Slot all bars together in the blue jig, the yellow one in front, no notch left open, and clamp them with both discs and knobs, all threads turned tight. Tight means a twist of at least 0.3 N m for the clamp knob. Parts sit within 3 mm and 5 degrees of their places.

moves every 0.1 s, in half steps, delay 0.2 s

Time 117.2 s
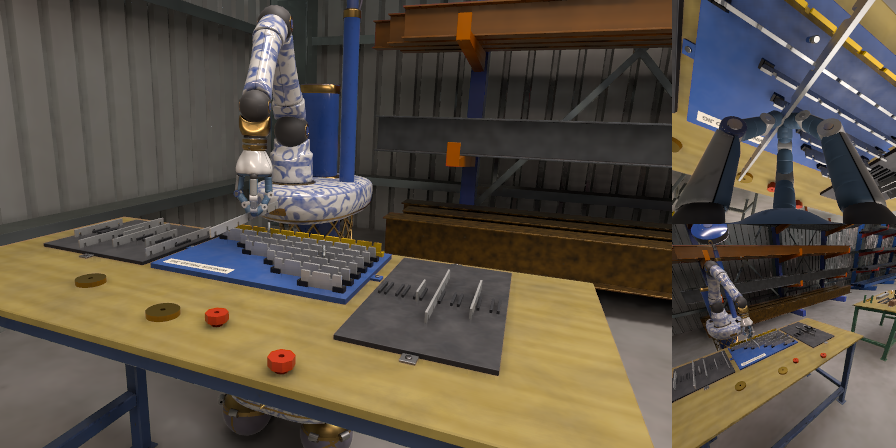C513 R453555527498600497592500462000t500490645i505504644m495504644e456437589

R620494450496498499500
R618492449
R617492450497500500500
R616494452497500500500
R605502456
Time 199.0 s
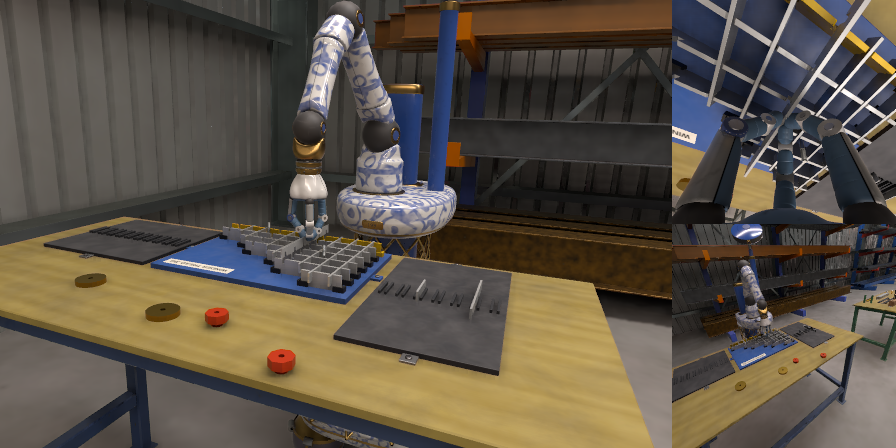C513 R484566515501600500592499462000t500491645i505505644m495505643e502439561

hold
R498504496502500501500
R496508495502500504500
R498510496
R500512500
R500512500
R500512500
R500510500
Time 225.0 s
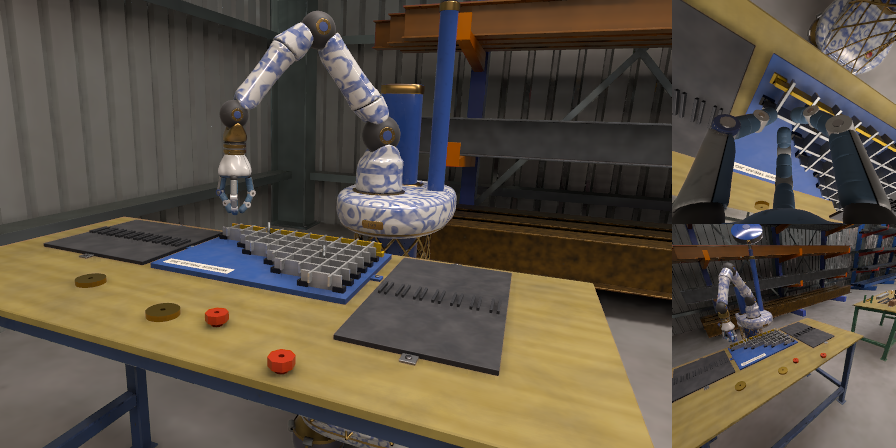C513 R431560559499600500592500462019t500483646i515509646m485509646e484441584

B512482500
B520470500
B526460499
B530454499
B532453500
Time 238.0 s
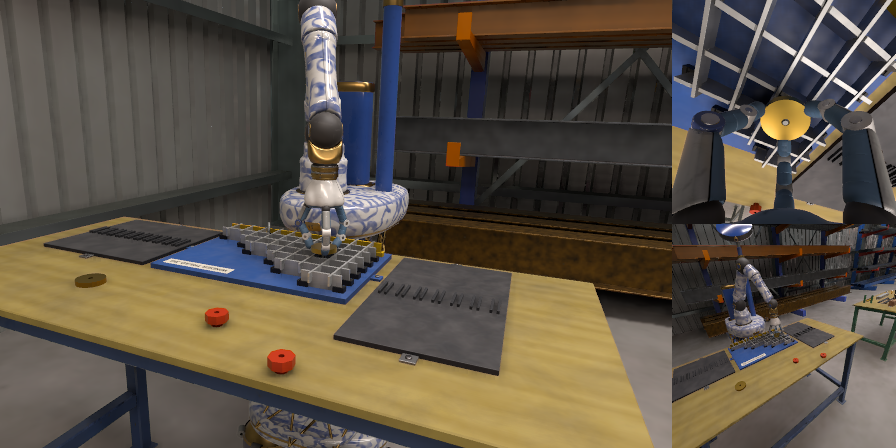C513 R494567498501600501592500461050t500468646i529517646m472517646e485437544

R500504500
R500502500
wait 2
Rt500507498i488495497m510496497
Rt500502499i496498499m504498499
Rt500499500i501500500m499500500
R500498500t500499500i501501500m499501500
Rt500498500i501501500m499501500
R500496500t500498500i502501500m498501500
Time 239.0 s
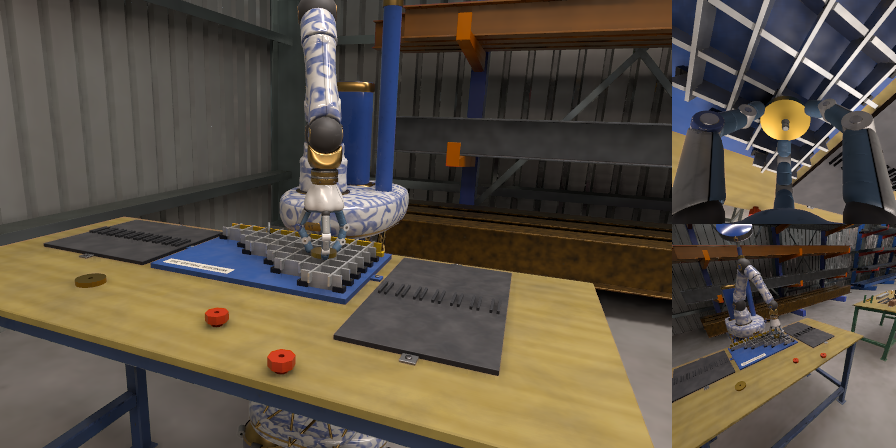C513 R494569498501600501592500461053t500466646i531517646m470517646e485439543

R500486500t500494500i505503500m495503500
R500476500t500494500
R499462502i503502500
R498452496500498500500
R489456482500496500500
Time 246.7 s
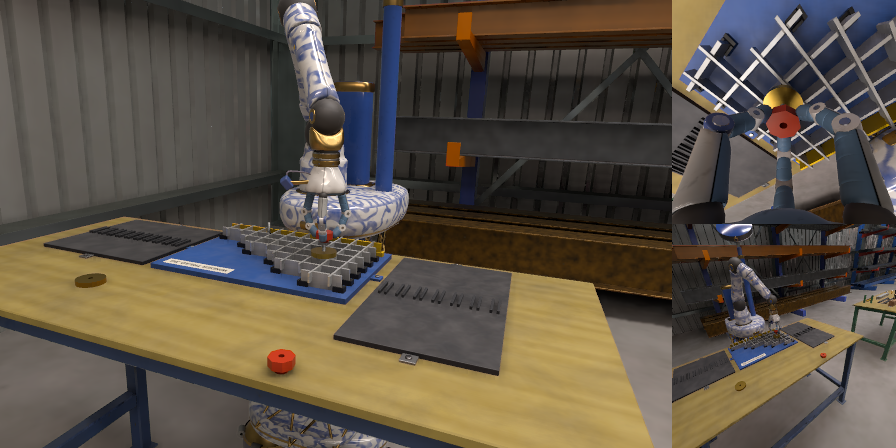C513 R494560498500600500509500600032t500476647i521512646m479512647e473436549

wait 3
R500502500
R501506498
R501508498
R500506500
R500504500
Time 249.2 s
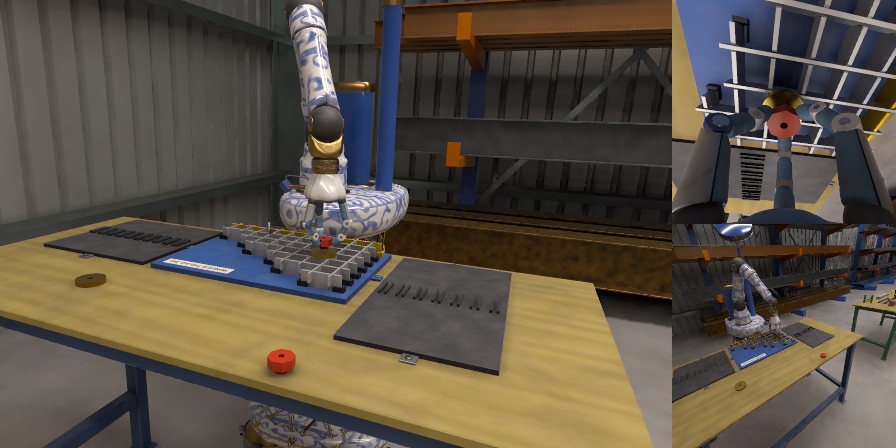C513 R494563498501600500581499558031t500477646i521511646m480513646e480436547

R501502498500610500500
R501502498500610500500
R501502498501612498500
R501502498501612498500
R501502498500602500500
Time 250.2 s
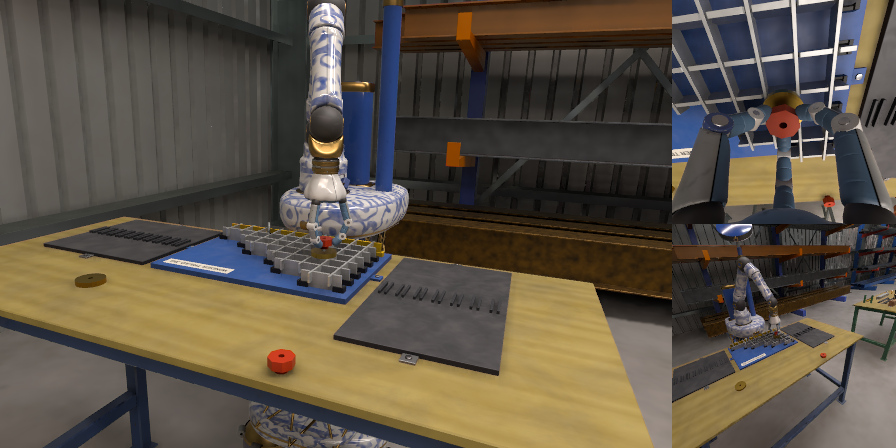C513 R494563498501600500552500415031t500476646i521511646m480512646e490436547

R501502498500592500500t500532481i465480473m533477474
R501500498500608500500t500533481i464479473m534476473
R501500498500612500500
R501500498500610500500i466478473
R501500498500610500500
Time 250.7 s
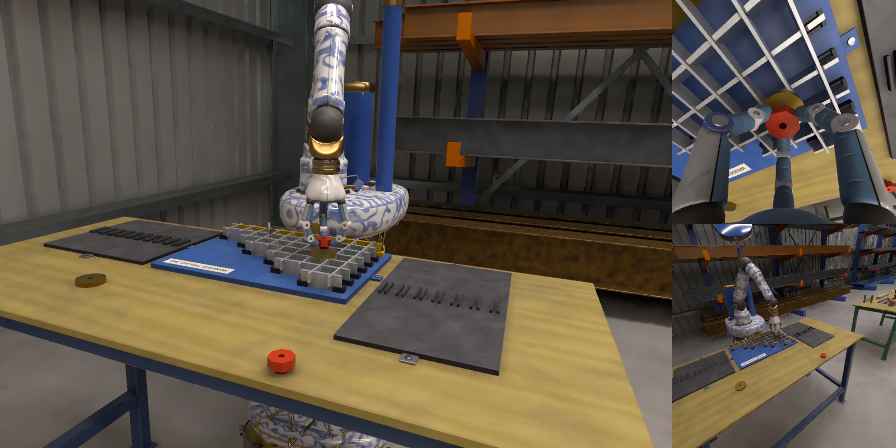C513 R494564498501600500500500400030t500476646i519512646m479511646e495436547

R501500498500610500500
R501500498500610500500
R503500500500612500500i467477473m536477472
R503500500500610500500
R503500500500610500500e537508500
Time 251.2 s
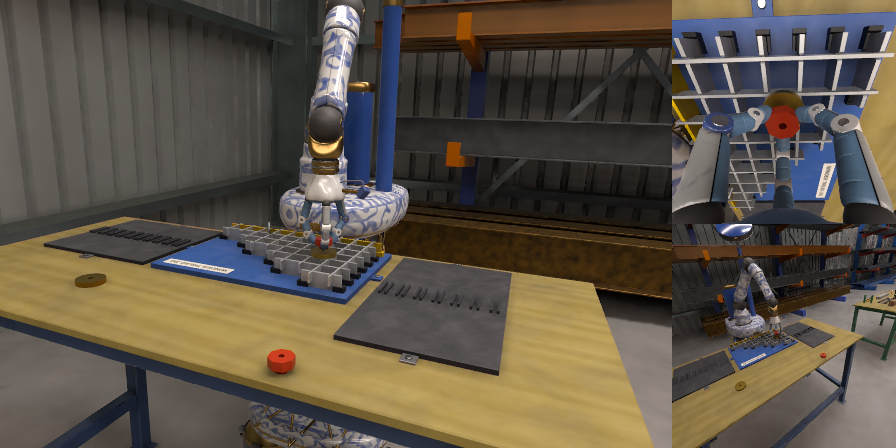C513 R494564498501600501414501450030t500476646i519512646m479511646e502437547

R503500500500610500500
R504500498500610500500
R504500498500610500500
R504500498502610501500
R504500498502610501500
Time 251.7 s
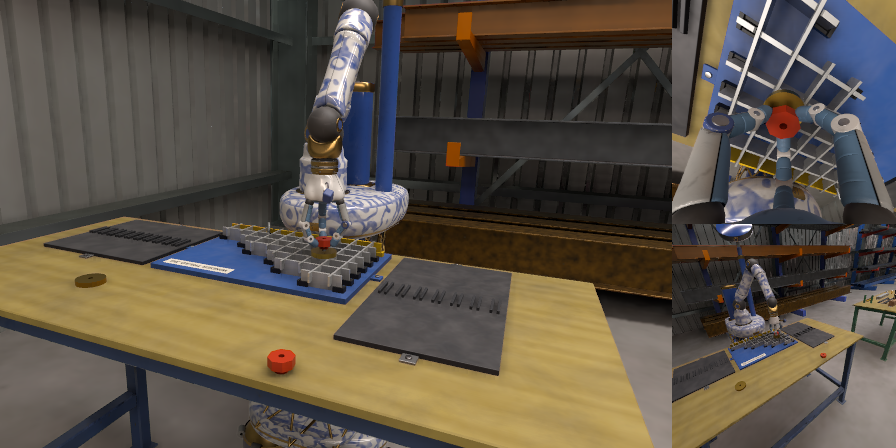C513 R494564498501600500413501549030t500477646i519512646m479512646e511439547

R504500498500610500500
R504500498500602500500
R504500495500564500500
R504500495500524500500
hold
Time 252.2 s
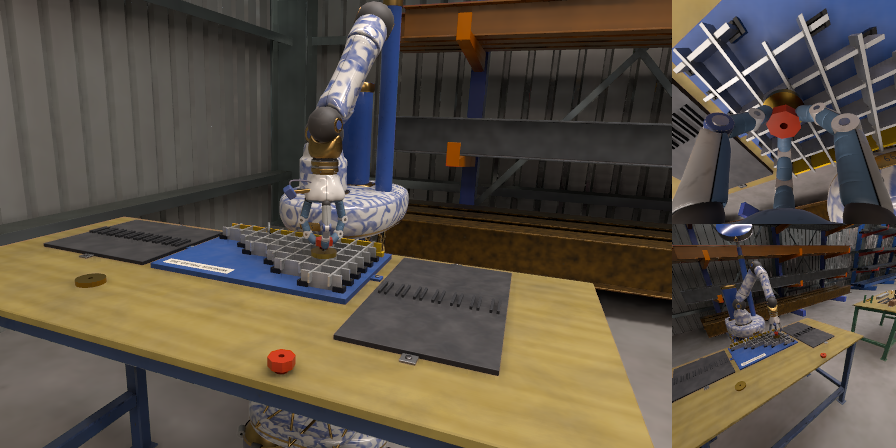C513 R494564498501600500496500600030t500477646i520512646m480512646e520442547

hold
Rt500525487i472481482m528481482
R502500497500498500500t500509497i490493496m510492496
R502500497500496500500t500499500i500500501m500500501
R502500497500494500500t500499500i501500500m499500500
R502500497500490500500t500498499i501500499m499500499
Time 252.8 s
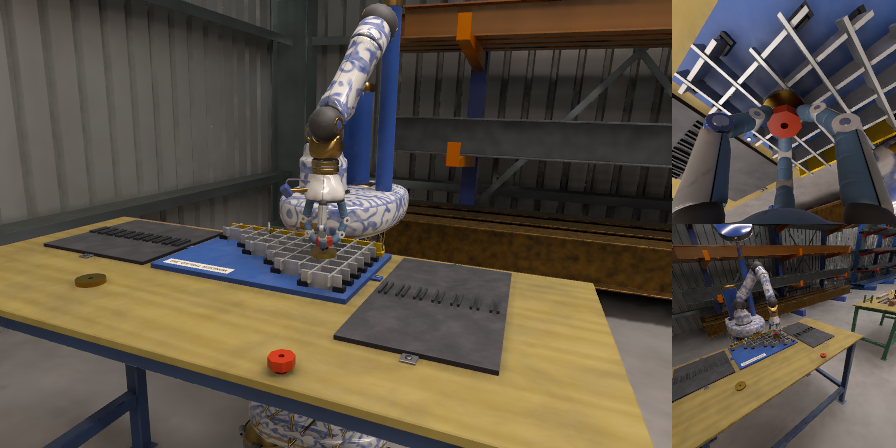C513 R494564498501600500507500600032t500477646i521513646m480513646e522443547

R501502498500478500500t500498500i501500499m498500499
R500502500500442500500t500495500i503501499m495501499
R500500500500408500500t500495501i504500500m495501500
R500500500498392499500t500495501
R500500500498390499500
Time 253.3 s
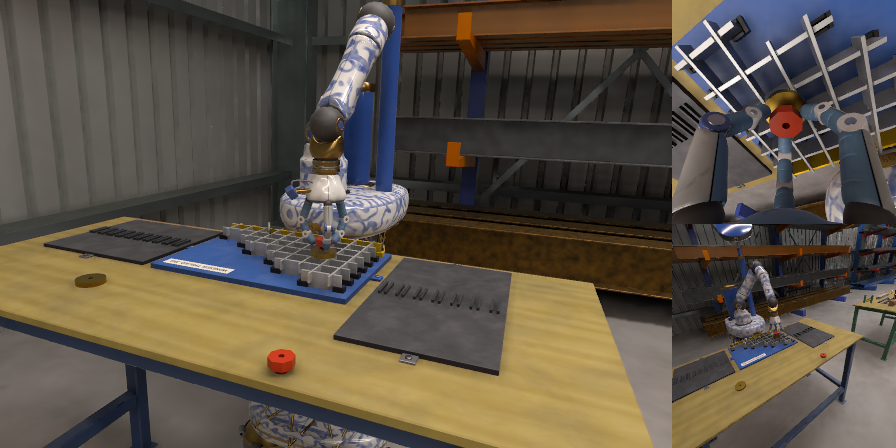C513 R494564498500600500475500597040t500473646i525516646m476515646e520442547

R500500500500390500500
R500500500500390500500
R498498499500392500500
R499498502500392500500
R500500500498390499500
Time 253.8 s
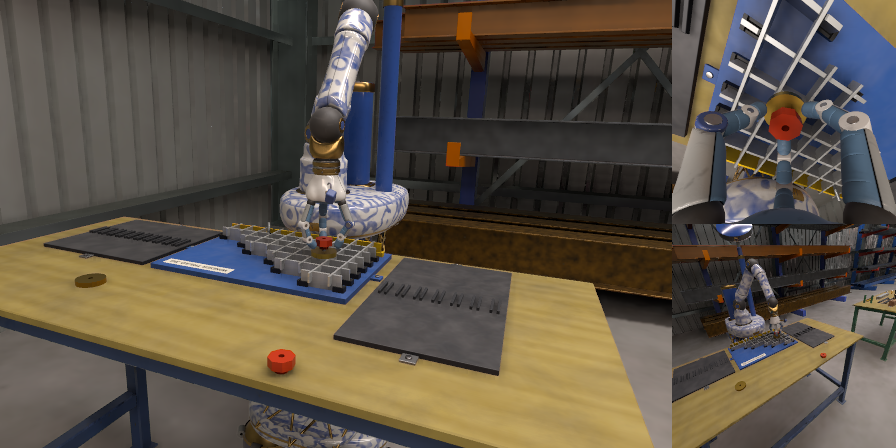C513 R494564498501600500404501528046t500469647i527516646m474515646e509438547

R500500500498390499500
R499500502500392500500
R500500500500392500500e480498500
R500500500500392500500
R500500500500390500500
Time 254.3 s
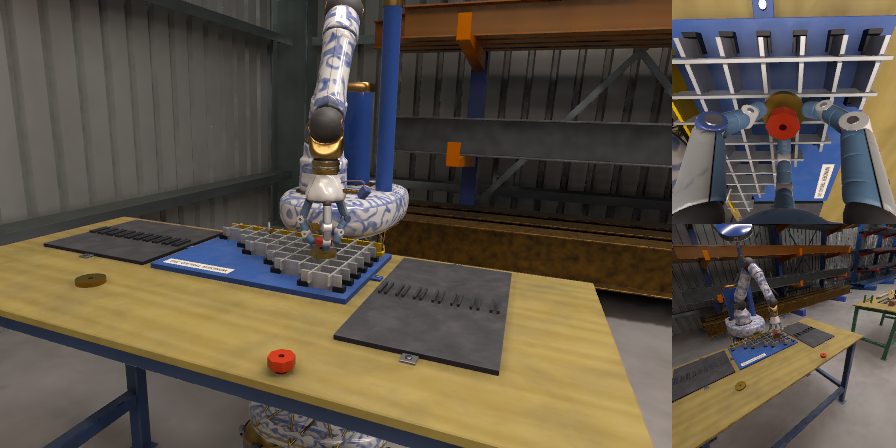C513 R494564498501600500427500432046t500469647i527516646m474515646e501437547

R498500499500390500500
R500500500500392500500
R500498500500392500500
R500498500500392500500
R499500502500390500500
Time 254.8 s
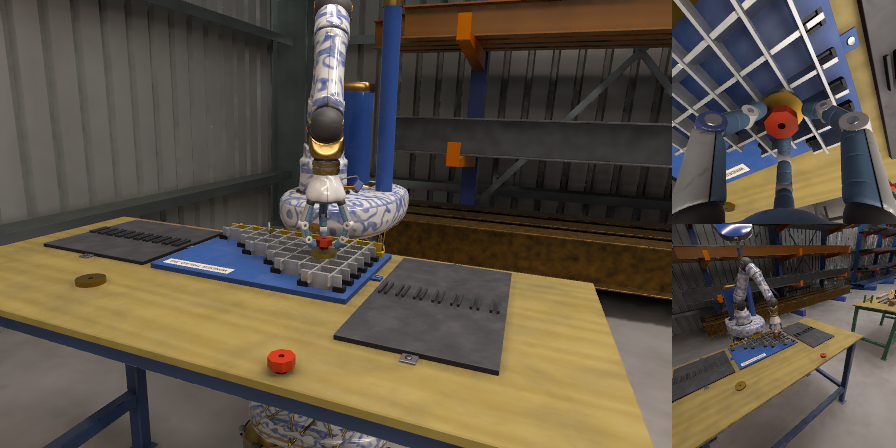C513 R494564498501600500521500402046t500469647i527516646m474515646e494436547

R500500500500390500500
R500500500500392500500
R500500500500392500500
R500500500500390500500
R500500500500392500500
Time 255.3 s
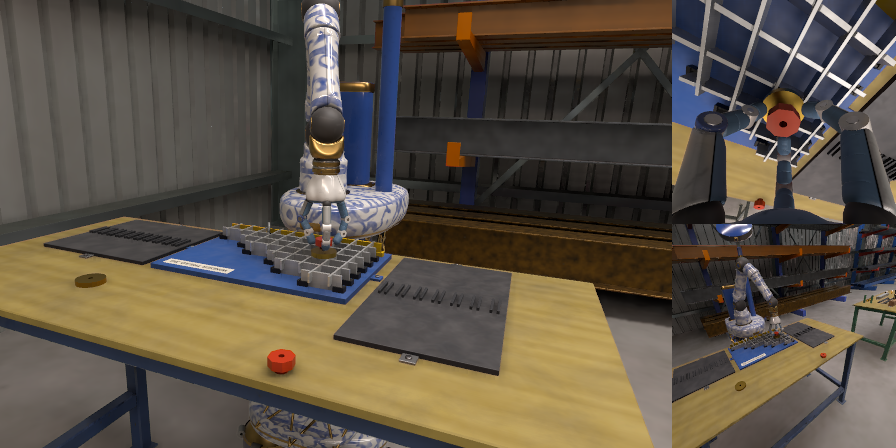C513 R494564498500600500595500468046t500469647i527516646m474515646e487436547

R499500502500392500500
R499500502500392500500
R500500500500392500500
R500500500500390500500
R500500500501390498500e472506497
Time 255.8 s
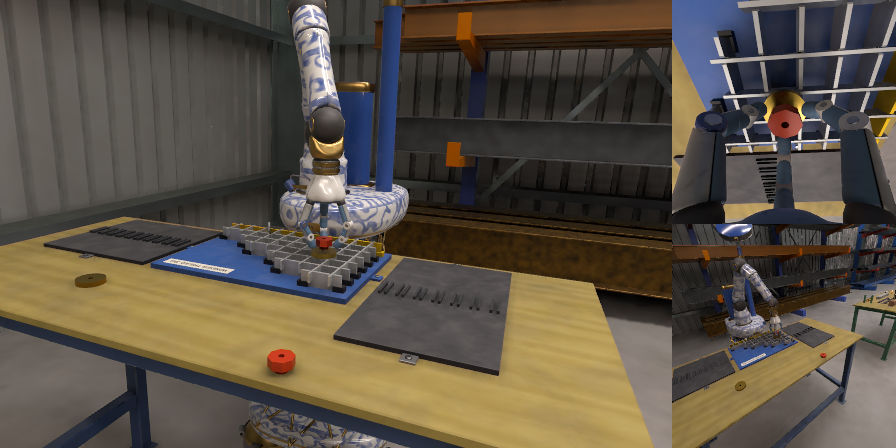C513 R494564498500600500569500573046t500469647i527516646m474515646e477437546

R500500500501398498500
R500500500498438499500
R500500500498478499500
hold
hold
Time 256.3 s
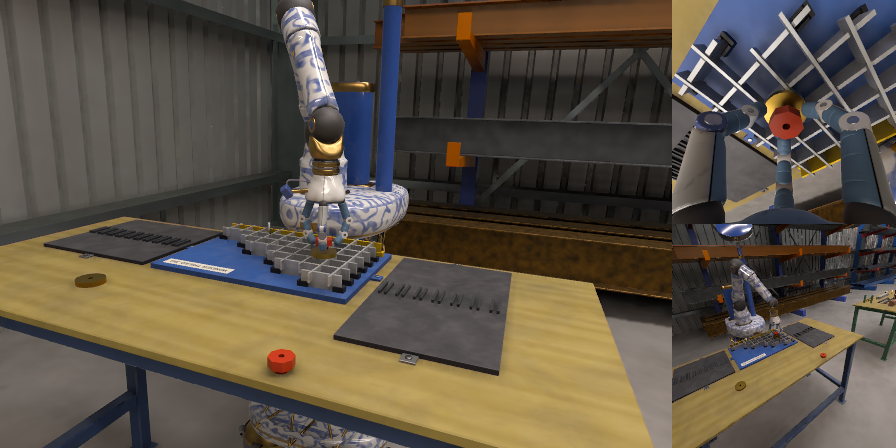C513 R494564497501600500506500600046t500469647i527516646m474515646e472439546

R499500502500502500500t500504500i498499500m501499501
Rt500506500i496498500m503498501
R500500500500502500500
R500500500500504500500t500506500i496498500m505497500
R500500500500510500500t500506500i500499500m505497500
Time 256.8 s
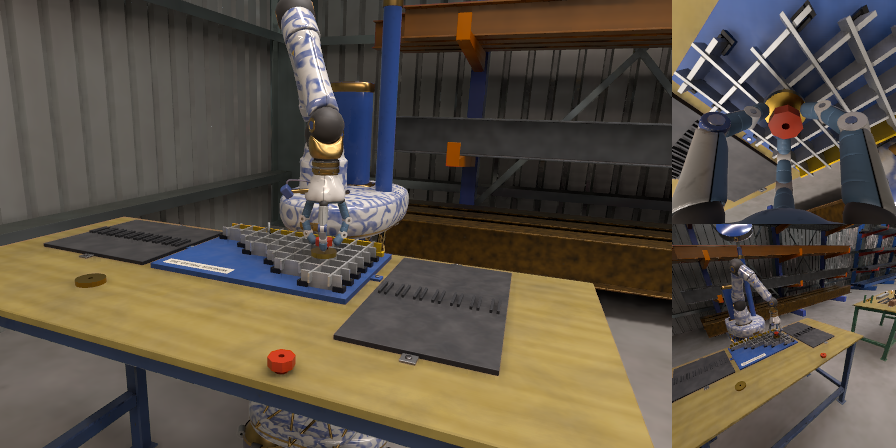C513 R494564498501600500506500600040t500473647i525515647m475515647e472439546

R500498500500522500500t500506500i501500500m505497500
R500498500500556500500t500506497i492495497m508495496
R500500500502590501500t500517491i476487488m522486487
R500500500502606501500t500525486i467482480m530481479
R500498500500610500500t500528484i465482478m532480477
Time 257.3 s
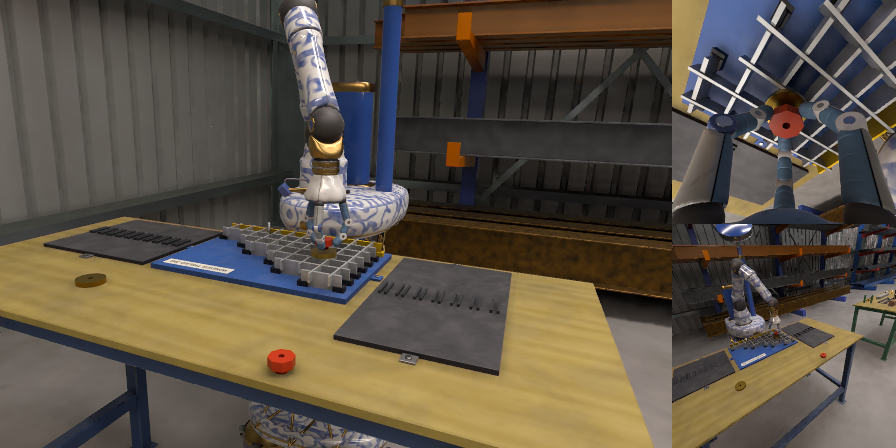C513 R494564498501600500546499589033t500478647i524512646m480513647e476438546

R500498500500610500500t500530482i462481474m534479474
R500498500500610500500t500531481i461480472m535479473
R502496501500610500500
R502496501500610500500
R504496501500608500500
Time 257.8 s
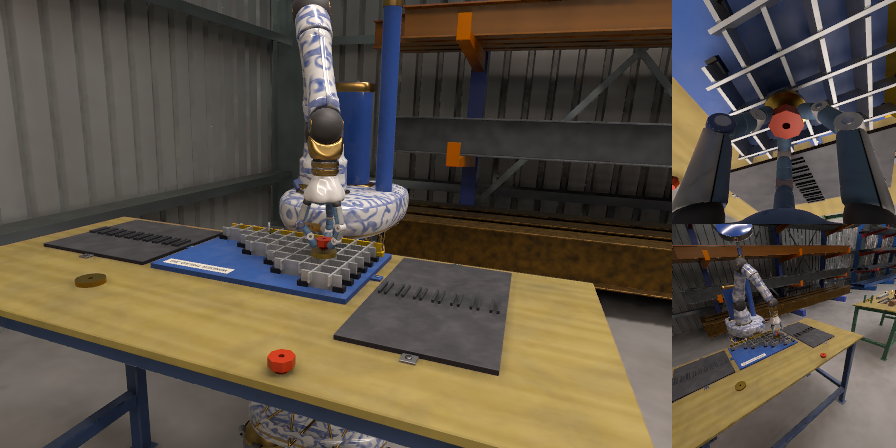C513 R494564497501600500599499515030t500479646i523512646m481511646e482437546

R504496501500608500500
R506496499500610500500
R506496499500610500500
R505496496500608500500
R505496496500608500500e533500502
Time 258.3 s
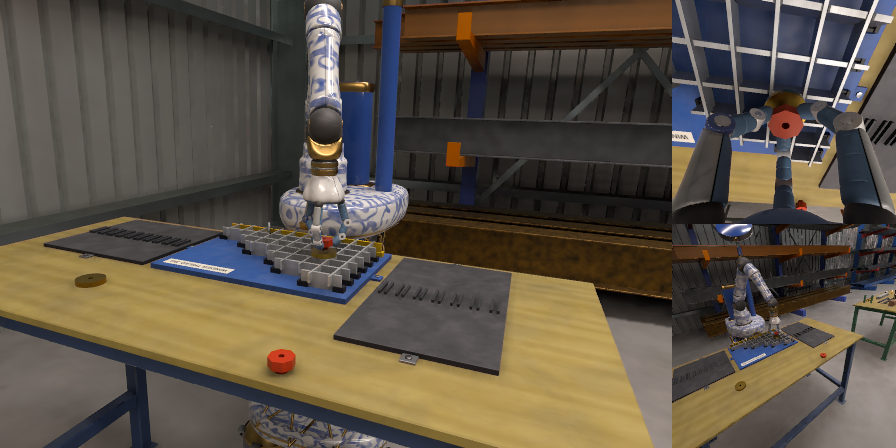C513 R493564498501600500563500423030t500478646i523511646m480511646e489436546

R505496496500610500500i462481473
R506496495500610500500
R505496494500610500500
R505496494497610500500
R505496494499608502500
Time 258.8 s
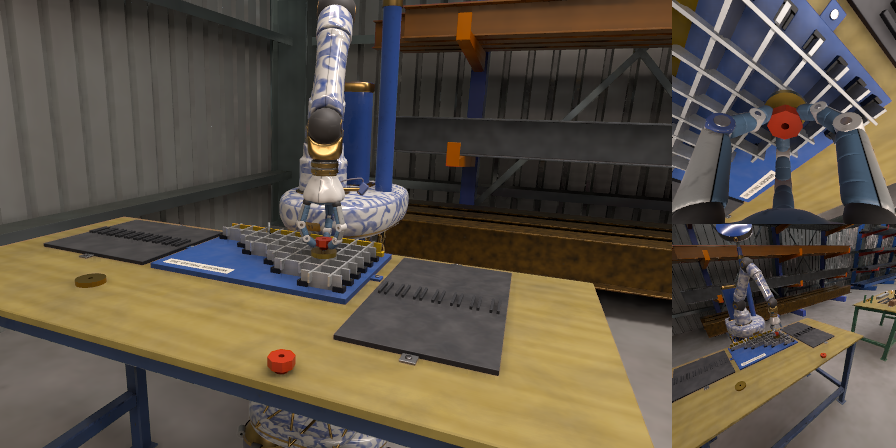C513 R494564498501600501466501406030t500478646i522512646m479510646e496436547

R503496492500610500500
R503496492500610500500
R502496494500610500500i465479473m538483472
R500496493499608502500
R500496493499610502500e539508502
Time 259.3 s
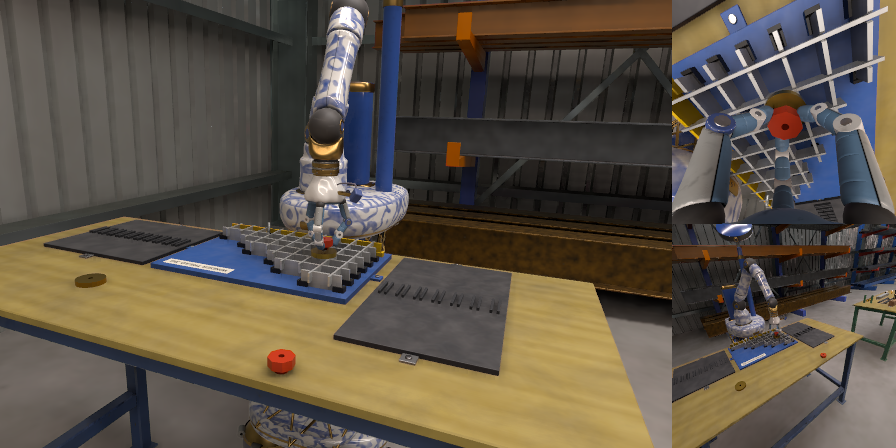C513 R494565498501600501400501492030t500479646i521513646m478510646e505438547

R499496494500610500500
R499496494500608500500
R499496494499610502500
R498496496499610502500i465477473m538482472
R498496496500610500500
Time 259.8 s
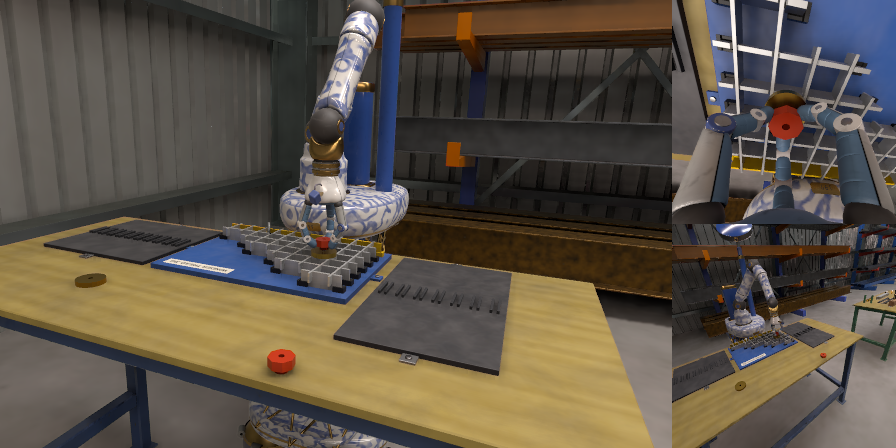C513 R494565498501600501434500575030t500479646i521513646m479511646e513440547

R500496497500602500500
R498494499500564500500
hold
Ri461480473m534479473
hold
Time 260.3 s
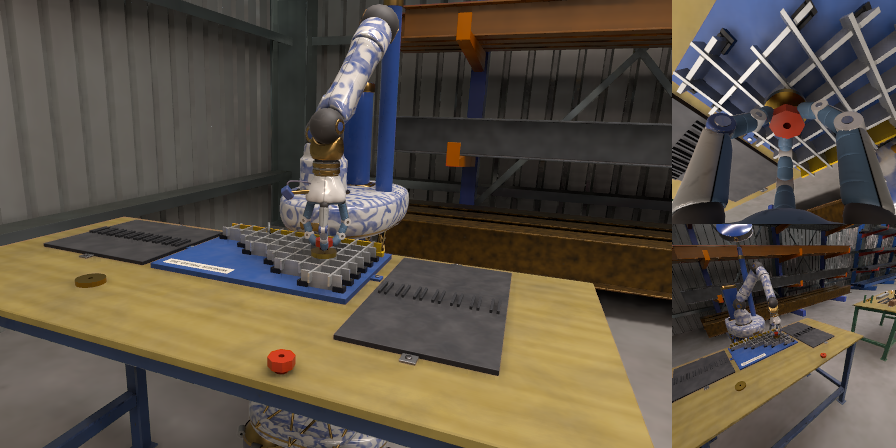C513 R494565498501600501508499600030t500479646i524511646m482513646e522443547

Rt500523487i469484481m527483481
Rt500508497i489494496m511494496
Rt500499500i501499500m500501500
Rt500499500i501500500m500501500
R498494499500496500500t500498499i501500499m499501499
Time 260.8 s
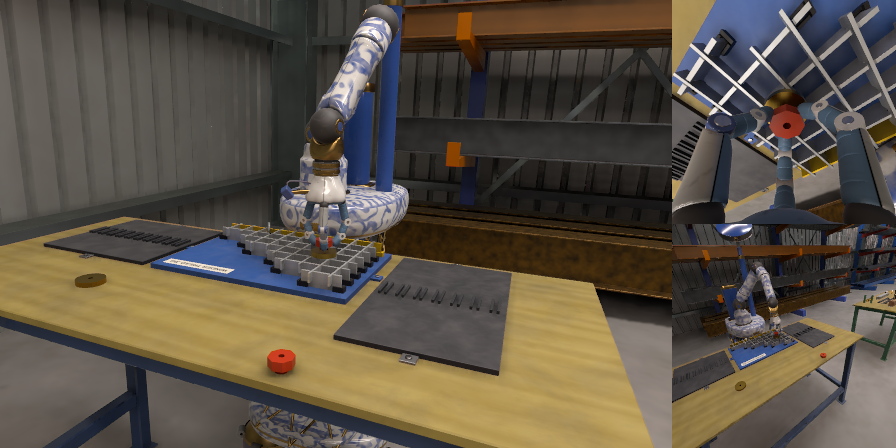C513 R494565498501600501508499600032t500479646i524512646m481513647e522443547

R500496500500490500500t500498499i501500499m499501499
R499498502500480500500t500493500i504502500m496502499
R499498502500458500500t500491500i507505500m492503499
R500498500500436500500t500492501m492503500
R500500500498420499500i502503500m495501500
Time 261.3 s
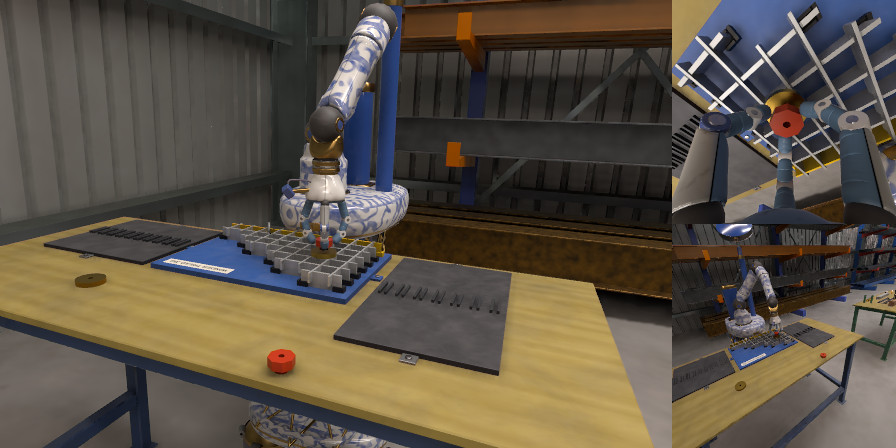C513 R494564498501600500490500600044t500471646i529515646m475516646e520442547

R499500502498416499500t500498501i498500501
R492496511500446500500t500499500i497499500
R483492520500480503500t500499500
R471496516500494503500
R464498505500494500500
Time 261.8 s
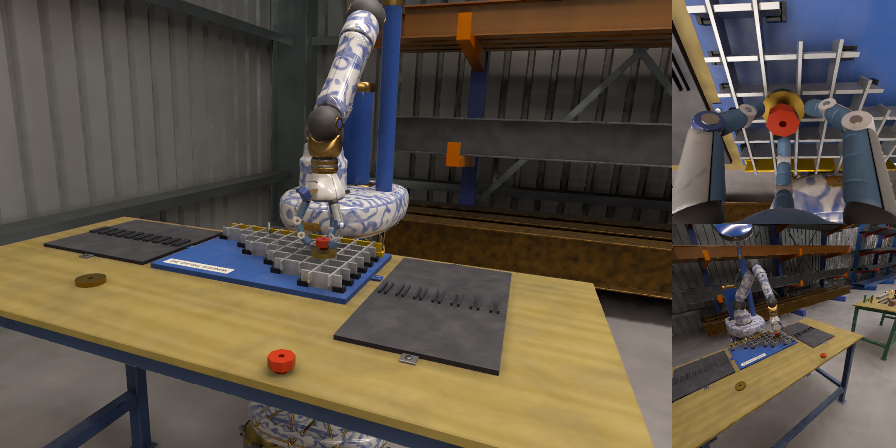C513 R492563500500600500440500580052t500466647i530517647m471517646e513439549

R458500506501494498500t500504499
R462500517500494500500t500507499
R472500527502492501500t500508498
R485500536502492501500t500510498
R501502538501492498500t500510498
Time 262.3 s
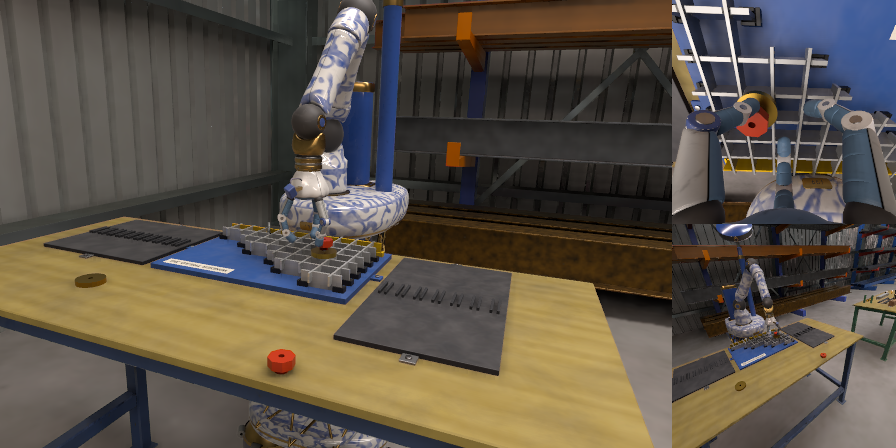C513 R484563501500600499435501576055t500460648i530517646m471517646e509438548

R517500540501490498500
R527500528500490500500
R531502516502490501500t500498501
R532500501502492501500t500495501
R531500488501492498500t500492502
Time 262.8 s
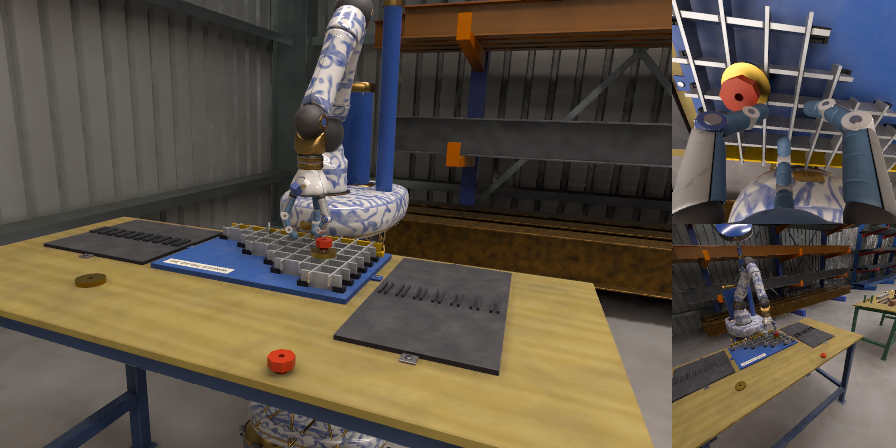C513 R486563509500600500430500571047t500473645i530517646m471517646e507435553

R525500474501492498500t500492502e520510490
R516500462500492500500t500490502
R504500455499494502500t500488503
R486500452497494500500t500488502
R469502462498496499500t500495501
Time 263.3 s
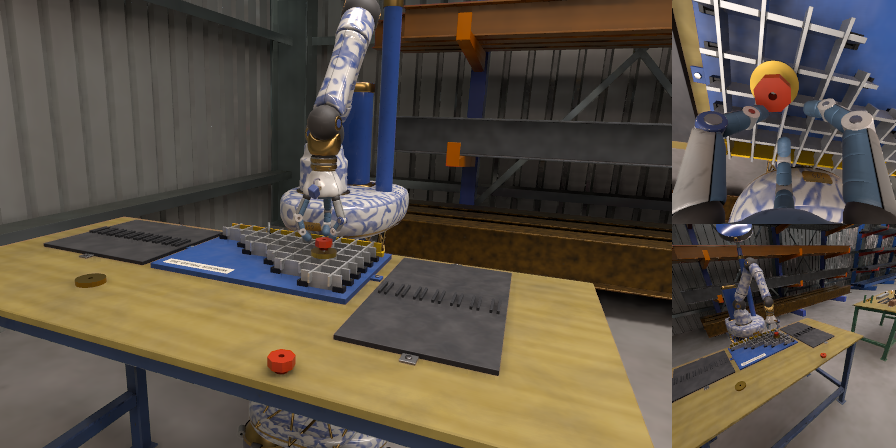C513 R493563504500600501423500564053t500464647i530517646m471517646e512437551

R465500476500494500500t500499500
R463500492500494500500t500503500
R462500504500494500500t500506499
R465500516500494500500t500508499
R476500529500492500500t500510499
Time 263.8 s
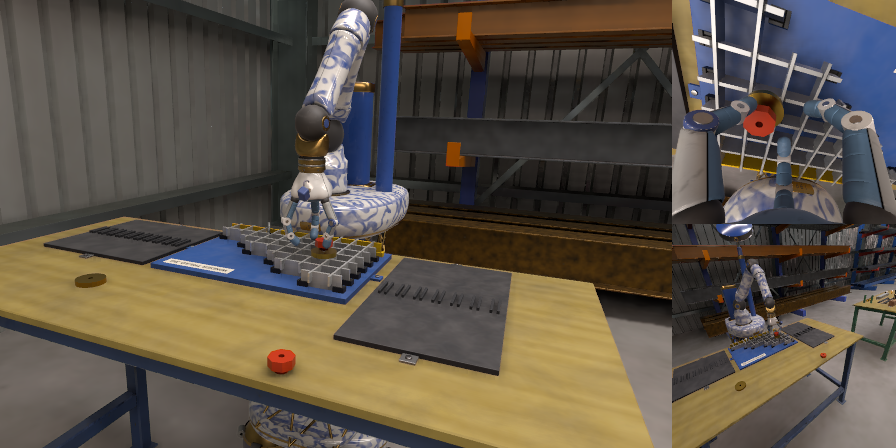C513 R484563498501600500419500559058t500457648i530517646m471517646e508439546

R490500537500492500500t500512498
R506500545502490501500t500511498
R521500538502488501500t500506499
R528500523500490500500t500501500
R531502508501490498500t500498501
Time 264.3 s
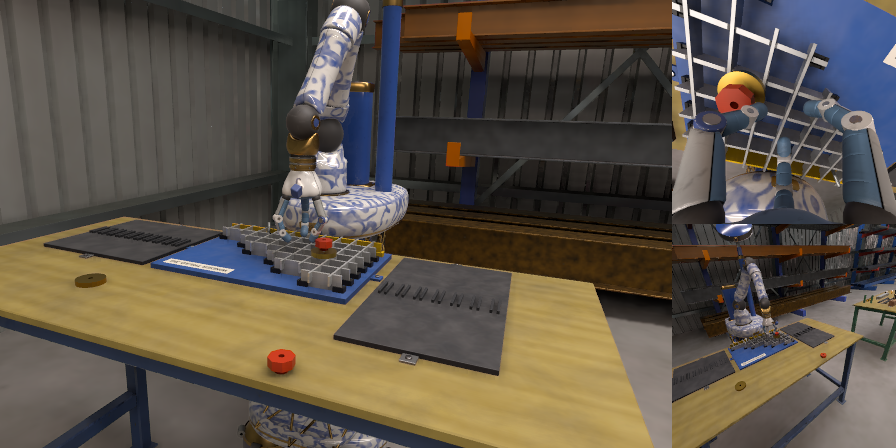C513 R482563506500600500416500554048t500471645i530517646m471517646e505436549

R532500497501490498500t500496501
R532500481500492500500t500493501
R526500469500492500500t500490502
R515500456500492500500t500487503
R504500448499494502500t500486503
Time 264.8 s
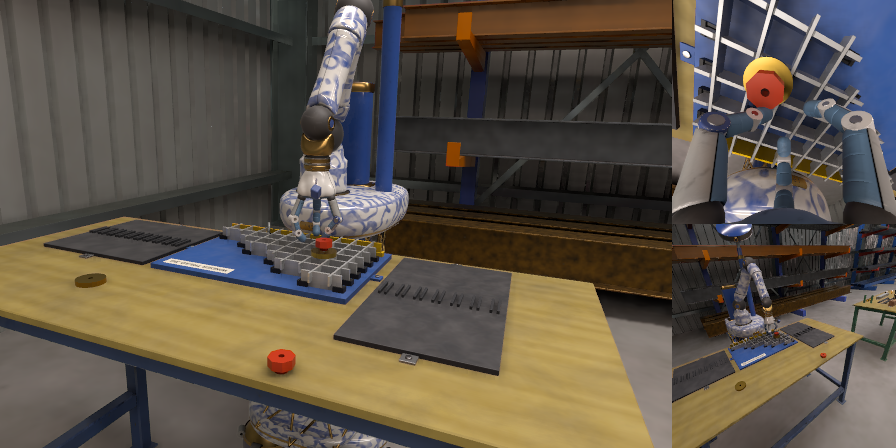C513 R490563506500600501411500546046t500475644i530517646m471517646e508436551

R504502455t500492502
R517504478
Rt500502500
R506500499t500505499
hold
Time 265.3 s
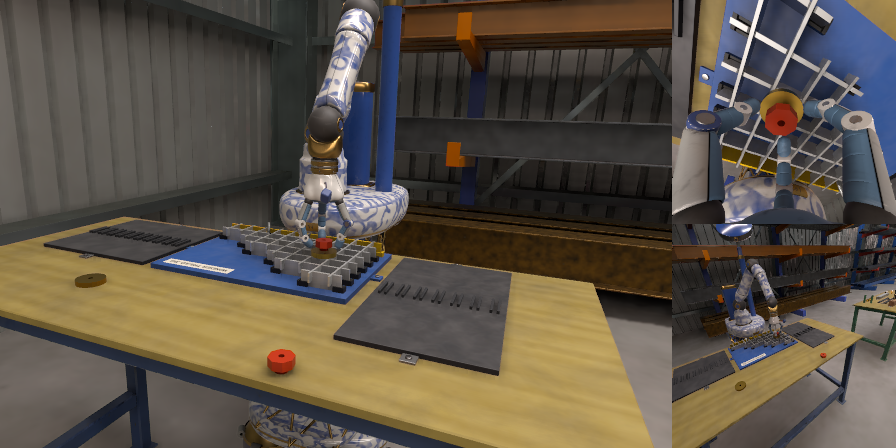C513 R494564498500600501410499543055t500461648i530517646m471517646e510439547

R500500500
R499500502
R489500504498500499500t500501500
R481498506498498499500
R470498493500486500500
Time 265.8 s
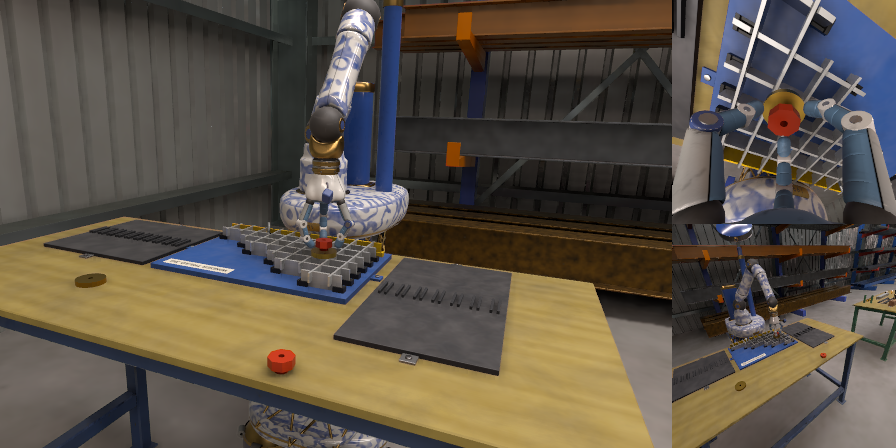C513 R493564498500600500410500543052t500466647i530517646m471517646e510438548

R464498478500472500500
R458500479500468500500
R456500489500466500500t500505499
R462500504500466500500t500507499
R470500517500464500500t500509498
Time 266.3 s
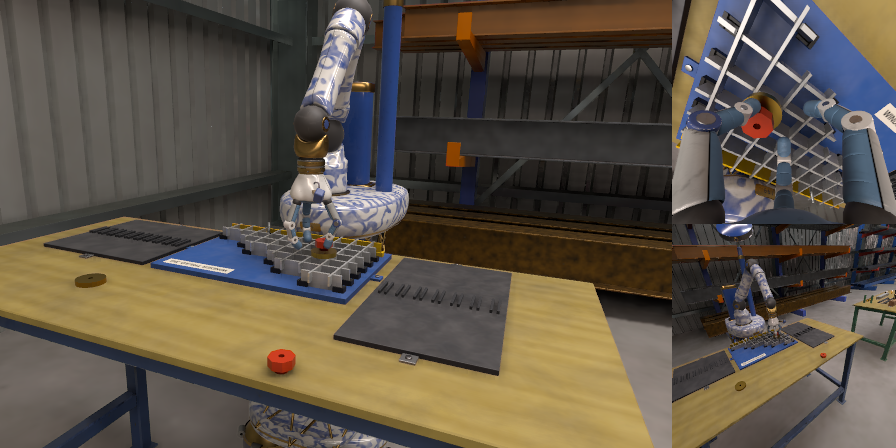C513 R484564494501600500402501522055t500461648i530517646m471517646e504439544

R484500531502464501500t500509498
R498500533502462501500t500503499
R514502525500464500500
R525502516500464500500t500497501
R534500505500464500500t500494502
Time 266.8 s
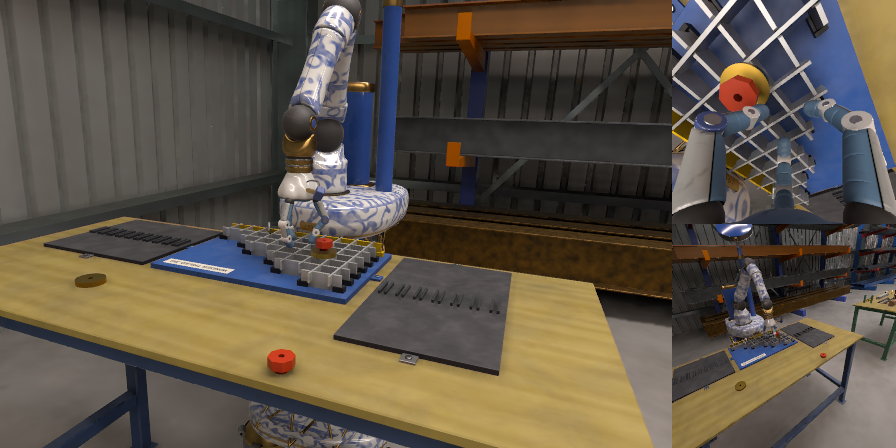C513 R480564499500600500400500493047t500473645i530517646m471517646e500437546

R542500494500466500500t500491503
R545500476500466500500t500487504
R546500465500468500500t500483504
R544502465497482500500t500484504
R530508490500496500500t500494501
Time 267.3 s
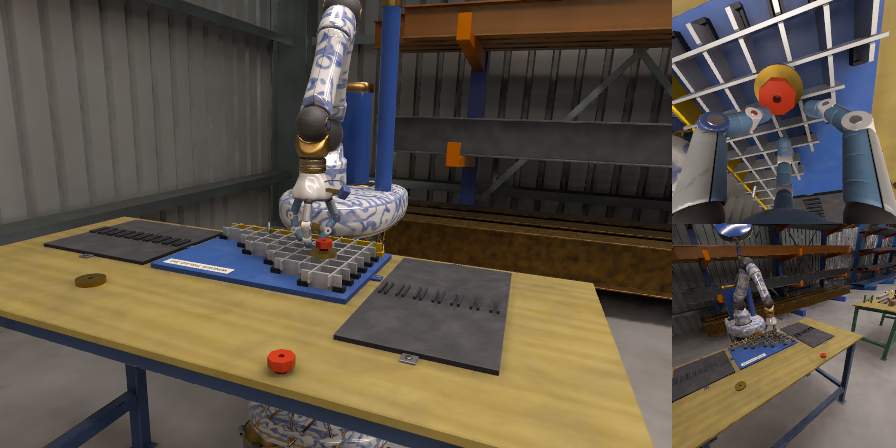C513 R490563499501600500409501458053t500464647i530517646m471517646e501437547

R515500506t500501500
R505498506t500505499
Rt500506499
hold
hold
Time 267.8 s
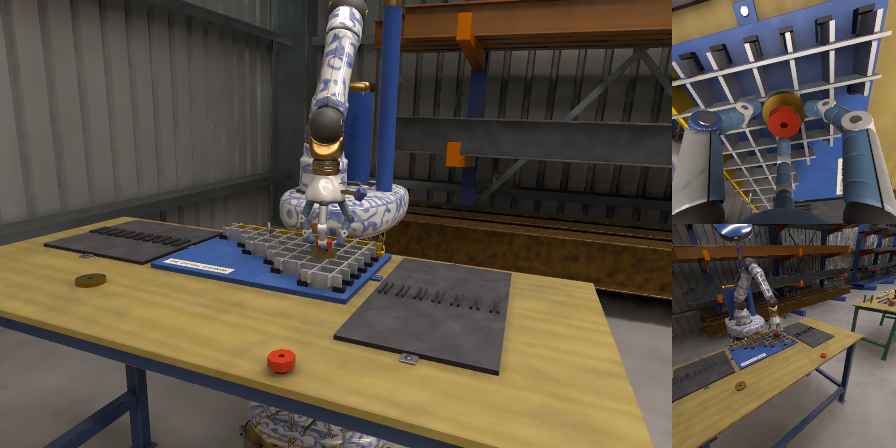C513 R494564498500600500410500456054t500463647i530517646m471517646e503437547

hold
Rt500506499i496498500m503498500
hold
Rt500506500m503498501
Rt500504500i496498500m503498500
R500500500500502500500t500504500i496498500m504498500
